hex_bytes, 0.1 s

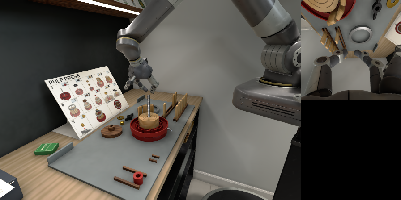R -14 248 821, 27 85 45, -84 -2 54, 19, tips 0 -22 176, 30 124 157, 0 20 178, -30 124 158. Base. Camera 429, -1 35 94, 100 2 0

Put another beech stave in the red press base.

6F87DF8C77DC8047C9E09800800800800800800800800800800800800800800800
